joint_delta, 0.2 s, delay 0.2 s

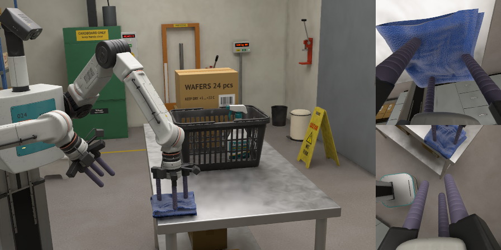R joints 96 54 92 113 89 71 -93, 574 -61 187, 12 59 -80, 74 49 47, 40. L joints 133 -5 2 93 17 -43 57, 652 183 26, 5 -4 -100, 71 -70 6, 97. Torso joints 762. Camera 1529 -862 668, -59 77 -25, 80 60 -3

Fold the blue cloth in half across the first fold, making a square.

R500500500500500500500500 L491496505482505493507515
